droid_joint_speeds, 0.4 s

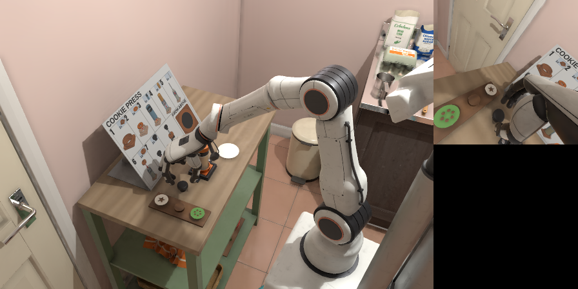R joints 12 13 120 48 33 -97, 599 -11 60, 0 0 -100, 87 49 0, 50, tips 21 31 177, 34 102 178, 9 102 178, -14 57 94, -30 55 85. Torso joints 511. Base. Camera 28 691 1057, 38 -62 -68, -85 -52 0

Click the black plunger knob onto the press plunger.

[0.00, 0.14, 0.03, 0.32, -0.10, -0.30, 0.72, 0.001, 0.012, -0.002, 0.000, -0.010, -0.002, 0.000, -0.006, -0.002, 0.000, 0.000, -0.003, 0.000, 0.000, 0.000, 0.000, 0.000, 0.000, 0.000]
